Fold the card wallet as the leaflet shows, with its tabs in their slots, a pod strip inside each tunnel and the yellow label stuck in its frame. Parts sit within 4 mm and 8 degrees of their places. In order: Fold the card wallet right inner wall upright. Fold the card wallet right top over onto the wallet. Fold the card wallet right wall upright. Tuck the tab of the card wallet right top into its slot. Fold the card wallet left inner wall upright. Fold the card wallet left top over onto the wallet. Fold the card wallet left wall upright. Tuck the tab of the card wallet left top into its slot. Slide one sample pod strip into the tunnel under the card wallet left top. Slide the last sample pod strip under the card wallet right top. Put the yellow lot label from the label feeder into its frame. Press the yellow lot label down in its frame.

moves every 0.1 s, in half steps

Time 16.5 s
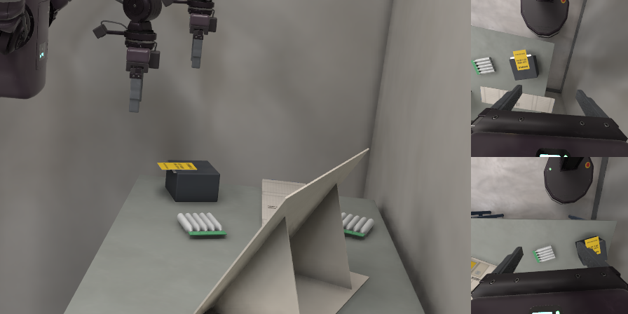C515 R456589673500600500493500600110e403502620 L483575757500600500493500600110e424503803

R497498501 L497498501
B502497501
L497500503 B507490504
B513481508
B520472512
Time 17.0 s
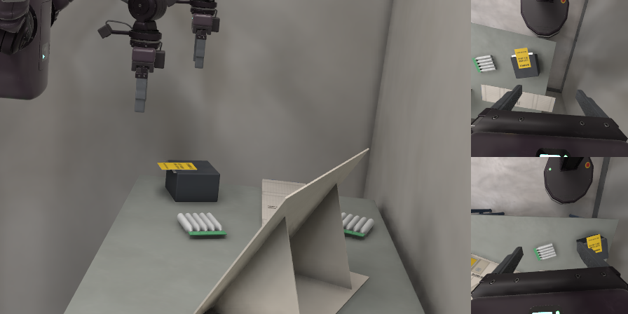C515 R460588670500600500491500600110e408502616 L486575755500600500491500600110e426503800

B526463516
B530456519
B533452521
B536449522
B537448523
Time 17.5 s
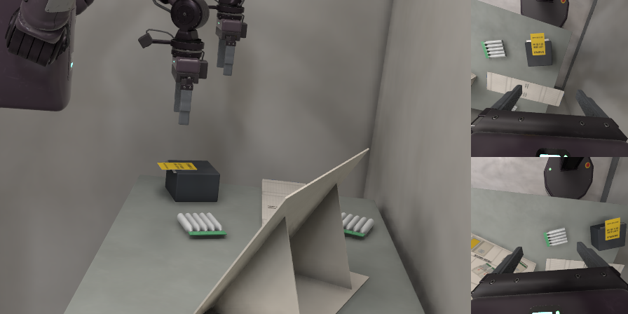C515 R485589653500600500484500599110e435502598 L504575740500600500484500599110e440503782

B537448523
B536450522
B533453520
B528459518
B523466515
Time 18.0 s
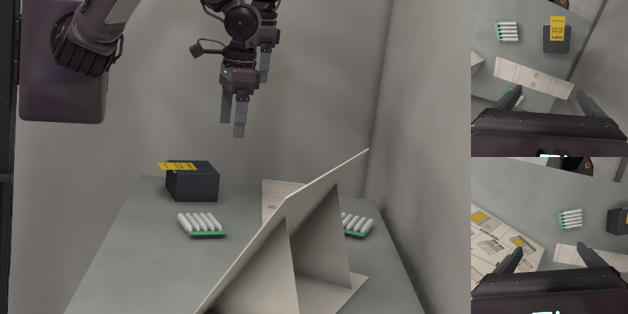C515 R511589639499600500476499597110e465502580 L523575727499600501476499597110e455503764

B517475511
B511484507
B505493503
hold
hold
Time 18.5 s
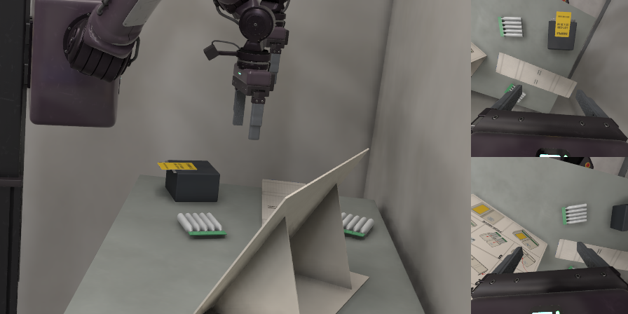C515 R516589637500600500474500597110e475502575 L527575725500600500474500597110e460503760

hold
hold
hold
hold
hold
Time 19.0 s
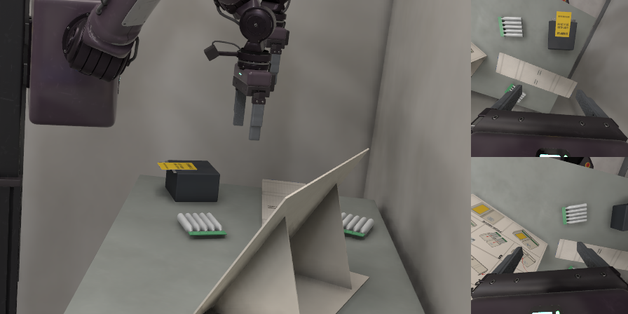C515 R516589636500600500475500597110e475502575 L527575725499600500475500597110e460503759

hold
hold
R498498499
R500498496
R502498490501498498500
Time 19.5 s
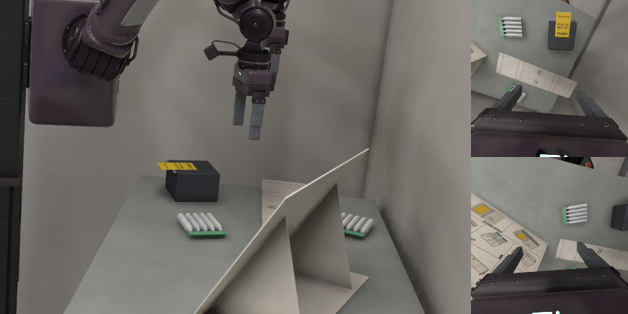C515 R516589636500600500474500597110e474502575 L527575725500600500475500597110e460503759

R504496486
R507496481503498497500e487502490
R507494475504496495500e481502485
R507494470504494495500e480506482
R509496467504494495500e481510480
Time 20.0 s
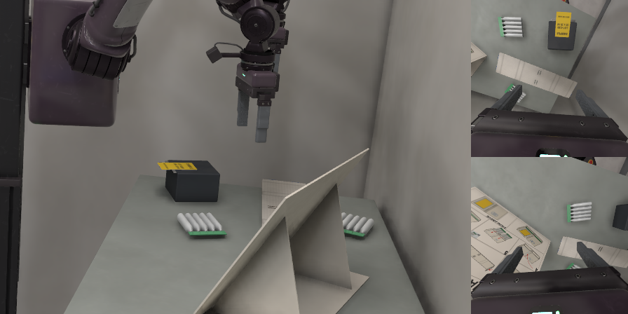C515 R519588629503600504470497595110e469504570 L527575725500600500475500597110e460503759

R510498465504492495500e477512478 L497500501
R509498462505490494500e474514475
R507500461507488494500e471518471
R502504461507488494500e472524470
R501508463510486493500e472528470
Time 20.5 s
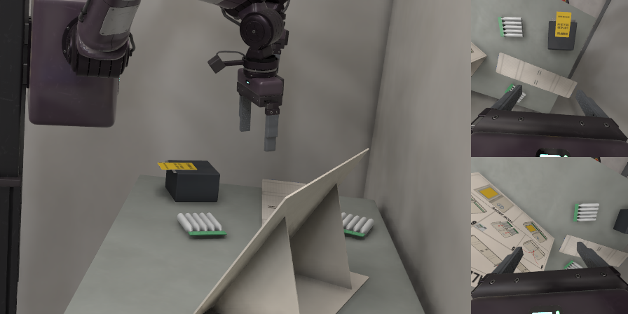C515 R521589618507599511460492591110e461509561 L527575725500600500475500597110e460504759

R499510469510482493500e473532468
R497514472510478493500e477538469
R497520479511476494500e480544471
R494526489512474492500e484548473
R493530497513470491500e487552474
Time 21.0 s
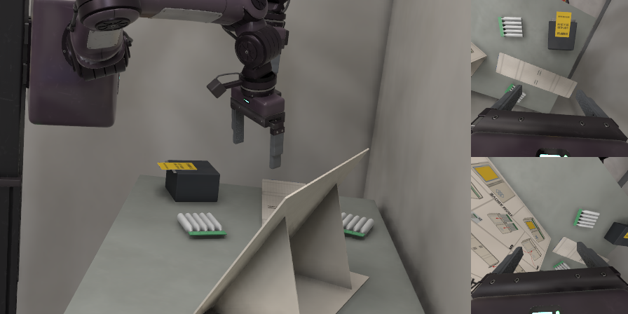C515 R521595613510596525440486578110e454521552 L527575725500600500475500597110e460504759

R490530507513466491500e496558476
R488532517513462491500e503562479
R488536525512458488500e509562484
R488536536513454486500e515564487
R487534547511450485500e527564490
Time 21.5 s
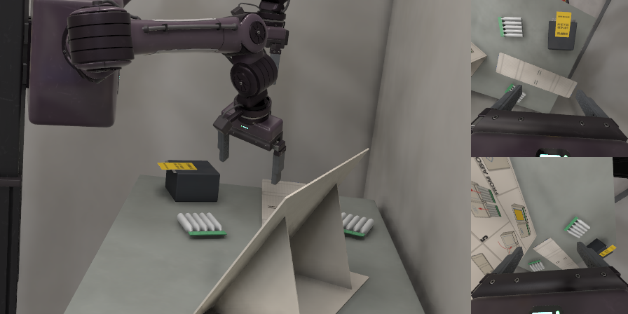C515 R519604619506591541413485546110e453537547 L527575725500600500475500597110e460503759

R486532555512446483500e534560498
R484530559510444483500e539556500
R482528562507444481500e546548506
R480524563506442478500
R478522563506438478500e551538514
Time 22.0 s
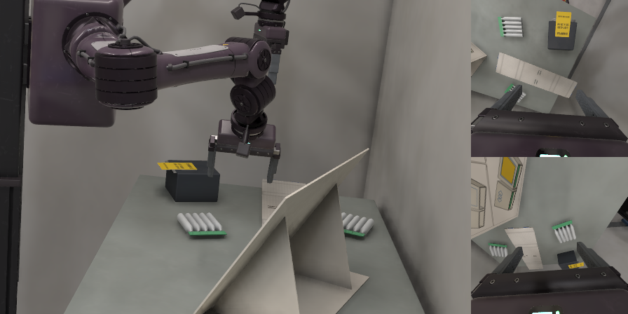C515 R515612636497587549400501493110e463551548 L527575725500600500474500597110e460503759

R476522557504438478500e554526521 Le503498497
R478520554500438476500e555514523
R475520550498434475500e558506527
R475520539496436476500e556498528
R480518528494440475500e551490528 Le502504495
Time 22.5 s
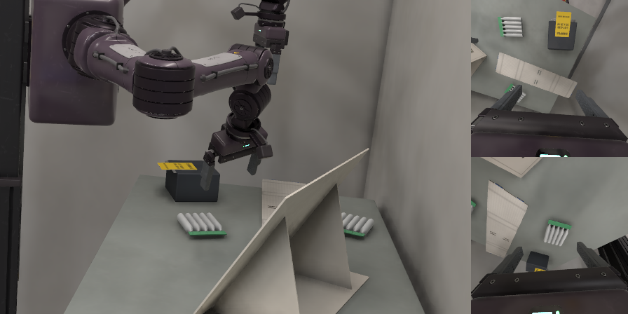C515 R510618648489589543424520438110e478554554 L527575725500600500474500597110e460503759

R481518522493442477500e547482528
R485518513490444478500e544476533
R489516504489448480500e538472526
R493514497487450481500e536468527
R496514489487452481500e529462529
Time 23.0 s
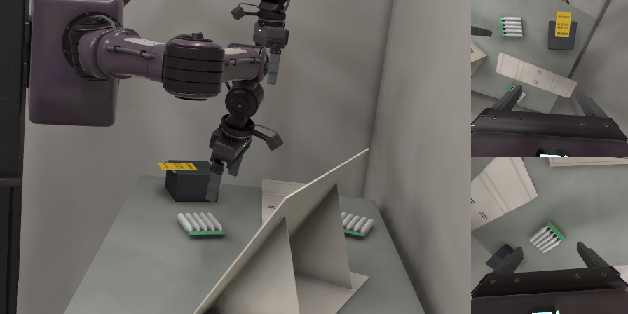C515 R507623649488595528470523407110e488547561 L527575725500600500474500597110e460503759

R500512485486456483500e525464527
R505510480485460484500e521466525
R506508477484464486500e518464524
R507504475485468489500e514468522
R507502475487472490500e510468522
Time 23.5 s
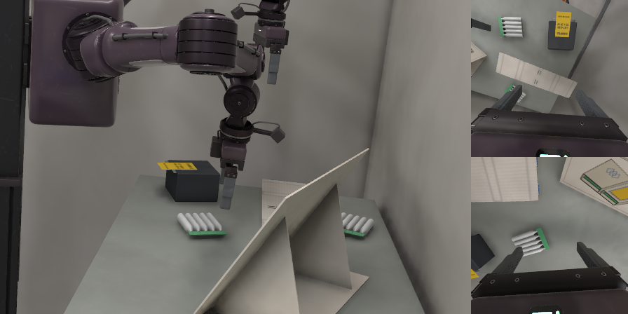C515 R509626643494599511507512401110e493538567 L527575725500600500475500597110e460503759

R509502476487476490500e508472517
R508500477488480492500e507472519
R507498481490484493500e506476516
R507498485492486494500e504482511
R503498488495490498500e504488511
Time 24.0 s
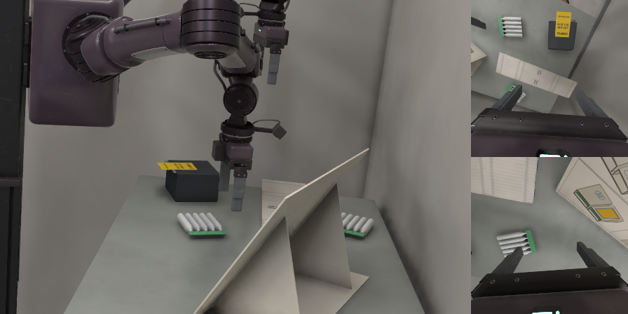C515 R512626638499600501524501403110e494531570 L527575725500600500475500597110e460503759

R502498492496494498500
hold
hold
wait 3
R495498502
hold
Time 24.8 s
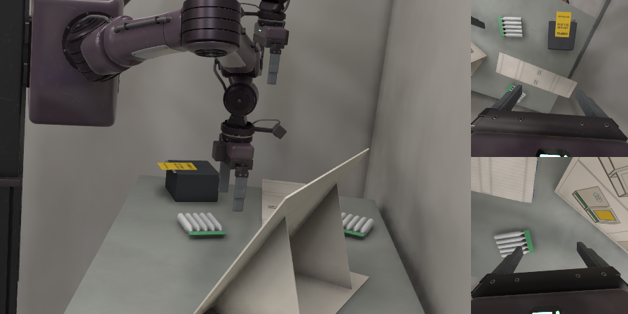C515 R512626637500600500526500403110e494530570 L527575725500600500475500597110e460503759

hold
hold
R534506531500510500500 L506522505500538500500e499490482
R574514560503518499500 L516546509500578500500e499484473
R589518574504520500500 L520556514500592500500
R589518574504520500500 L520556514500592500500
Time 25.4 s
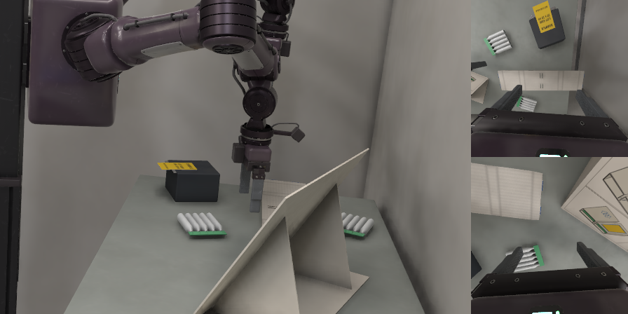C515 R525629647500600502515502401110e502529582 L530583726499600501521500598110e460501756

R588518571504522500500 L518554513500590500500
R584518567504520500500e539514582 L517552510498590499500e526530501
R572520559504518500500e531516576 L517550510499592497500e533544511
R559524549503514499500e524522564 L517552512501592498500e533546509
R535532529503508499500e518526541 L517554510500590500500e532542502
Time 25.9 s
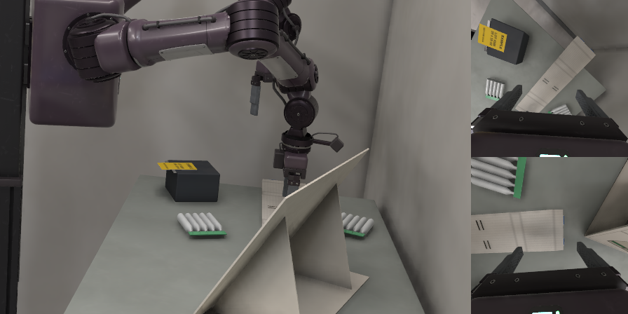C515 R546635664499600505498505400110e512534602 L536598730500600501588500547110e467509757

R511536509e511524520 L520554509500590500500e531542499
R499522497501502498500 L520552509501592498500e529544498
R497506497 L518552508501592498500e528544495
L517552510500590500500e528546495
L517554512500590500500e528552495
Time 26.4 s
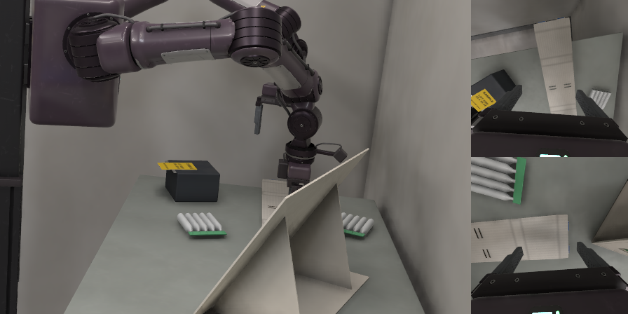C515 R548640665500600506496506400110e513537604 L542613732500600501593501463110e474520757

L519554511500592500500e524552496
L519554511501592498500e525548489
L519552511501592498500e524546487
L517552510500592500500e522552486
L516552509500586500500e521552483
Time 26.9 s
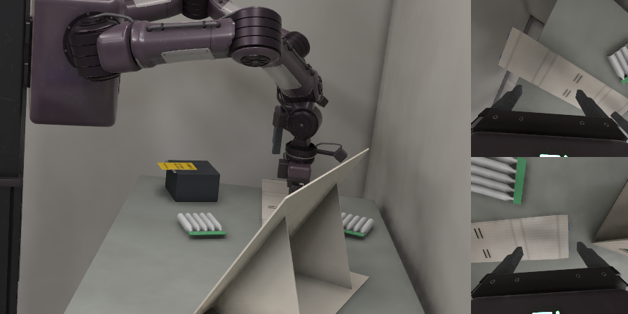C515 R548640665500600506496506400110e513537604 L548629735500600501532501405110e480533755

L516554509501574498500e519552482
L508550506501546498500e515546487
L499544502e511534485
L496526500e507522490
L496508500e505510489
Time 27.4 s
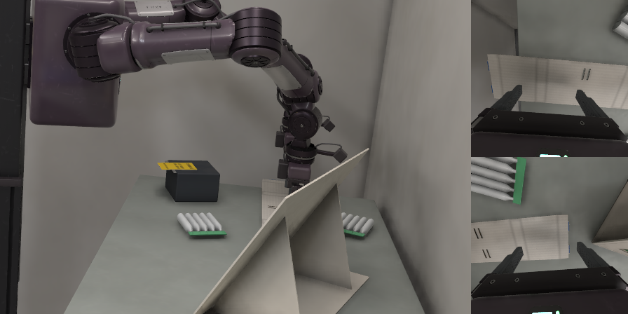C515 R548640665500600506496506400110e513537604 L551641736500600501496501400110e482542753

Le504506491
hold
hold
hold
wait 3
L496496500
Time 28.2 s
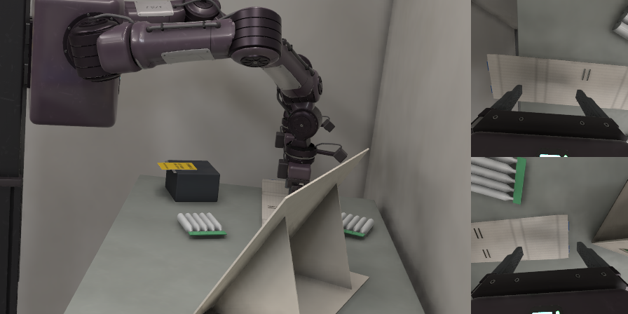C515 R548640665500600506496506400110e513537604 L551641736500600501496501400110e482542753

L493496501
R498498499
hold
hold
R461498493500508500460 L496522498
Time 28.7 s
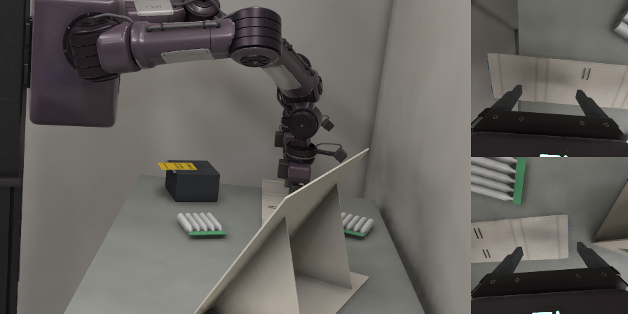C515 R548640665500600506496506400110e513537604 L550641736500600501496501400110e482541754

R427500486500516500460 L496544498e509544489
R415500483501518498460 L496546500e509550491
R423498487500516500500 L496540500
R451498493499510502463 L496534498
R483500499 L495526502
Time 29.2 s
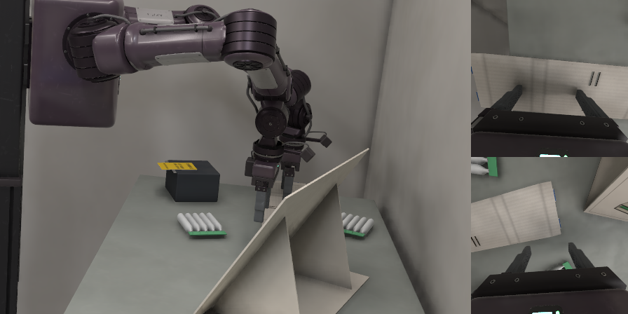C515 R530640661501600506482506402070e510537594 L550652736500600501497501400110e483550753

L480516506500508500500
R497500501 L462510511502516501500
L451510515502520501500
L451510515502518501500
L472510509504512502500
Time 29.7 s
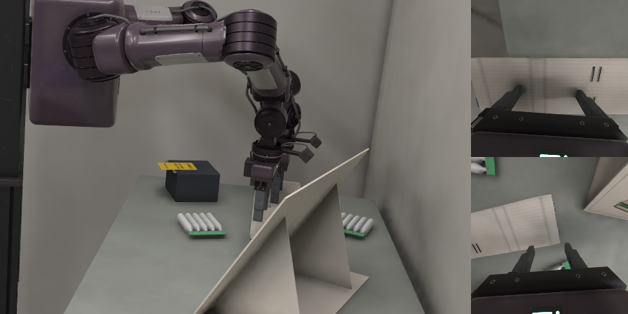C515 R530640661501600506482506402061e510537594 L544653738502600500485500401110e480548761

L495510502
L503510499
hold
hold
L499510502
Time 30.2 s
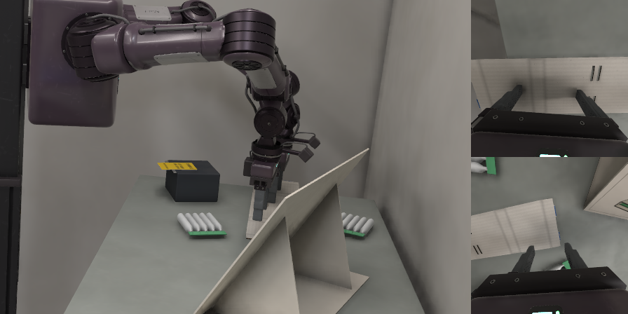C515 R530640662501600506482506402061e510537594 L543653738500600500482500402110e480548760

hold
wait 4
R502500501
hold
hold
hold
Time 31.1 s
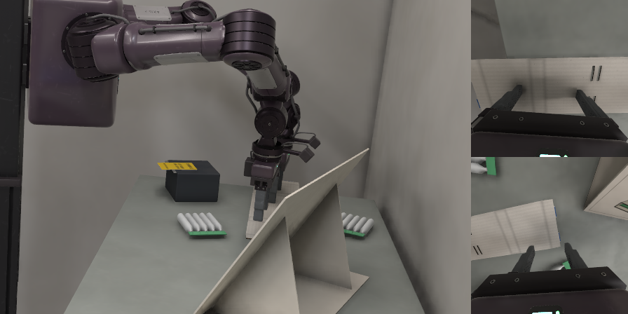C515 R530640662501600506482506402061e510537594 L543653738500600500482500402110e480548760

R516512499500494500500 L499514502
R535526496500488500500 L499520502
R539532496500488500500
R537532497500488500500
R524532500e508508521
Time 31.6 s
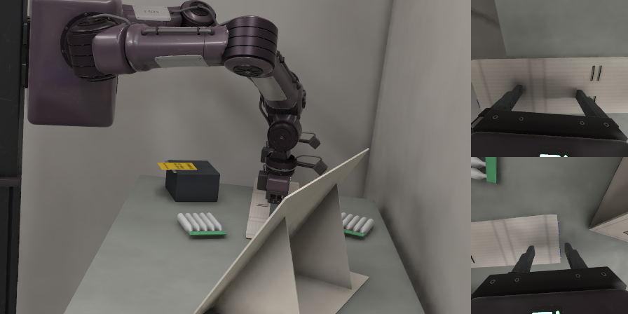C515 R538648661500600506492506400061e512541598 L543653738500600500482500402110e480548760

R513530501501496498500e506510516
R505518502
hold
hold
hold
hold
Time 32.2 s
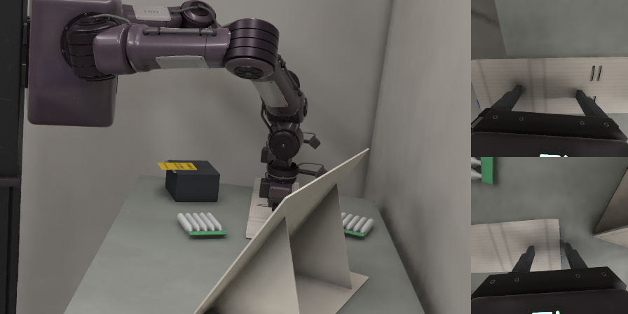C515 R539651661501600506493506400061e513542599 L543653738500600500482500402110e480548759

R499508502493500501500 L499514502498500499500
R499514502487500500500 L499508502496500500500
R495512502487502500500 L499506502
R488508503491504500500
R477508503493506501500
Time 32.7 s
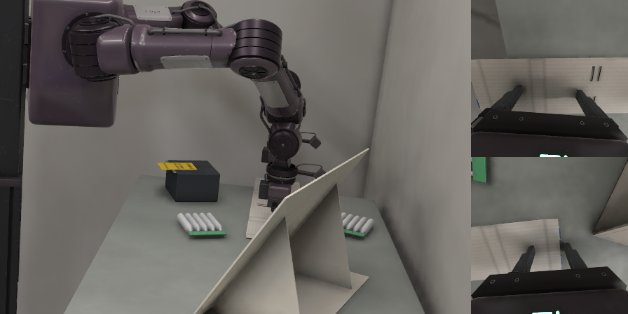C515 R539653661501600498490498400060e514542605 L544653738500600500482500402110e480548760

R465508504497508503500
R459510503498508504500
R459510503499508502500 L496506498
R462510502497508501500
R462510502497506503500
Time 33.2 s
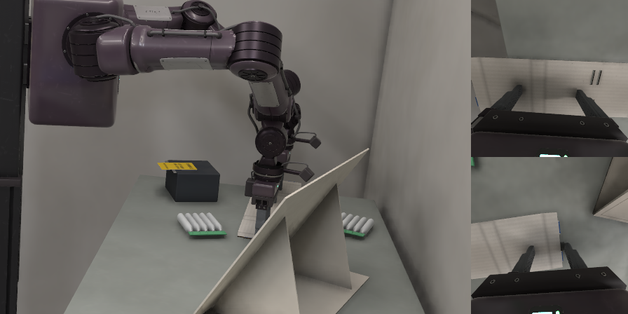C515 R531653662501600498482498402060e514543603 L544653738500600500482500402110e480548760

R476510500
R490508498
R495502498502496501500 L496514498500500500500
R495496498506498501500 L496520498502500501500
R496490498509498500500
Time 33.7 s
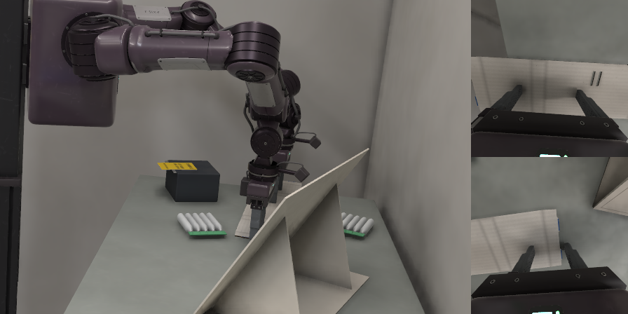C515 R529652662501600501482502402061e513543601 L544653738500600500482500402110e480548759

R500486500512498499500 L494522499
hold
hold
R501498503
hold
